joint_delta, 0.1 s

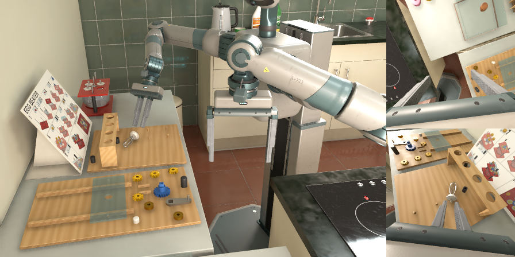R joints 94 66 -107 139 -122 48 38, 511 -197 64, 42 43 -80, 71 -70 0, 24. L joints 130 80 -101 118 110 -111 106, 413 474 263, 0 0 -100, 91 -42 0, 128. Torso joints 663. Base. Camera 807 1164 743, -33 -83 -46, -93 37 -1

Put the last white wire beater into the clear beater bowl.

R497498499497496498501500 B500500500
